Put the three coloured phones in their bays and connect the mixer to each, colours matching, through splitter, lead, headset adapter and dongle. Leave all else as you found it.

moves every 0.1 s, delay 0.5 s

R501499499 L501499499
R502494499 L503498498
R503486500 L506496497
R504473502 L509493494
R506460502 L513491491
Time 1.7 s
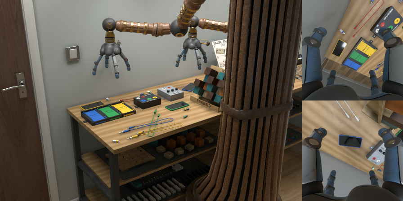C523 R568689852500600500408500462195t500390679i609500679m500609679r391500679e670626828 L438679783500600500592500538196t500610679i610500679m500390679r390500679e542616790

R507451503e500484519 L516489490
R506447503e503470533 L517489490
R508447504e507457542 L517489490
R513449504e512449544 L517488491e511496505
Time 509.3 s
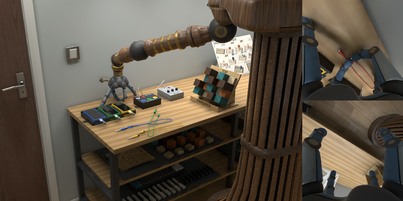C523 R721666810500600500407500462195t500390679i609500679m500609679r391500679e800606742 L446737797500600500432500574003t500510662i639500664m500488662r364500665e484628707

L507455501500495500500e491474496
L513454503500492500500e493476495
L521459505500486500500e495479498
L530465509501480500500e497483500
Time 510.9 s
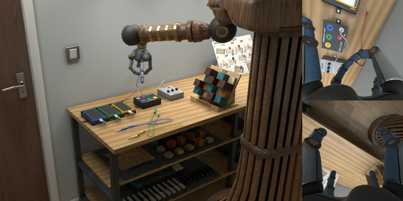C523 R721666810500600500407500462195t500390679i609500679m500609679r391500679e800605742 L483694804492600503402493482003t500510662i639500664m500488662r360500663e476605699

L531507483503474500500
L532511476503477500500
L531515470503481500500
L529519468502484500500e500519485
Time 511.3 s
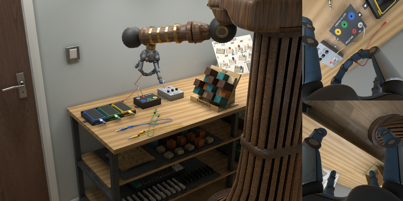C523 R721666810500600500407500462195t500390679i609500679m500609679r391500679e800606742 L495695802490599504422494438003t500510662i639500664m500488662r360500663e476608699

L522526471501488500500e502520488
L513532477501492500500e504522490
L505534485500496499500e504520491
L500531491500498499500e504516495
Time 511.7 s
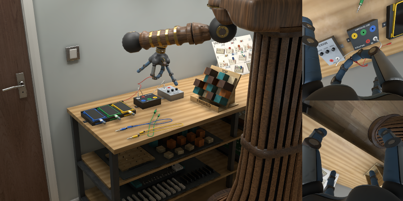C523 R721666811500600500407500462195t500390679i609500679m500609679r391500679e800606742 L509699794487599505451498413003t500510662i639500664m500488662r360500663e476614697

L498524496
L499516498
L500512499
L500510499
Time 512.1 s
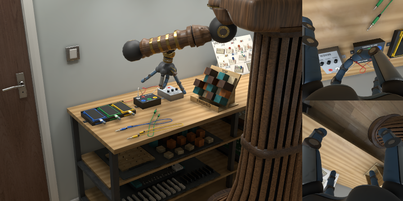C523 R721666810500600500407500462195t500390679i609500679m500609679r391500679e800606742 L518712783486599505467500406003t500510662i639500664m500488662r360500663e477623690

L500507499
L500504499
L499502499
hold
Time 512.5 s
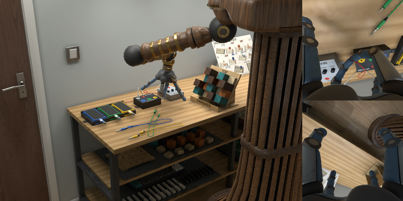C523 R721666810500600500407500462195t500390679i609500679m500609679r391500679e800606742 L517722782486599505468500405003t500510662i639500664m500488662r360500663e478629688

hold
hold
hold
hold
